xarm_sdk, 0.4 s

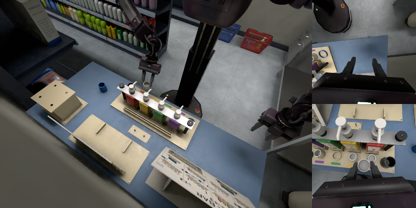R 392 -147 111, 49 9 -87, 18 -98 0, 37. L 404 431 185, 0 0 -100, 20 98 0, 51. Base. Camera 824 150 719, -48 -25 -84, -53 85 4
right.set_servo_cartesian([391.5, -147.4, 111.2, -179.8, -29.8, 10.4])
right.set_gripper_position(285)
left.set_servo_cartesian([403.7, 430.9, 185.4, -179.9, -0.2, 168.6])
left.set_gripper_position(390)
base.move(0.0, 0.0, 0.0)

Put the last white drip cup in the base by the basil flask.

right.set_servo_cartesian([399.4, -44.6, 72.9, -180.0, -29.5, 10.0])
right.set_gripper_position(211)
left.set_servo_cartesian([403.2, 431.7, 184.8, -179.9, -0.2, 168.6])
base.move(0.0, -0.1, 0.0)
